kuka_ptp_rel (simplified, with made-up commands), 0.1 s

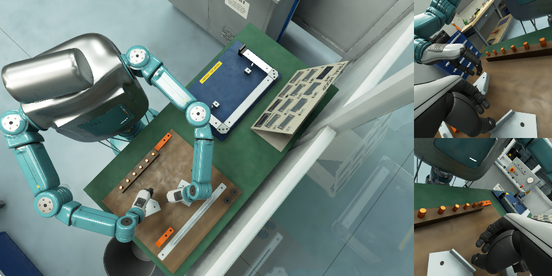R joints 84 12 -78 59 110 -87 -85, 504 -32 91, 1 -1 -100, -64 77 -1, 14, tips 15 33 124, 21 62 125, 4 62 125. L joints 91 22 -95 57 125 -70 -79, 559 96 82, 0 0 -100, 24 97 0, 19, tips 15 -30 124, 21 -64 125, 4 -64 125. Torso joints 284. Base. Camera 626 204 1201, -19 12 -97, 51 86 0

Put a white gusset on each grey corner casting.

R: PTP_REL {A1 -0.09, A2 -0.14, A3 -0.01, A4 -0.30, A5 -0.06, A6 0.02, A7 -0.21}
R: GRIP(18.4)
L: PTP_REL {A1 0.00, A2 -0.04, A3 0.00, A4 -0.05, A5 0.00, A6 -0.01, A7 0.00}
L: GRIP(18.5)
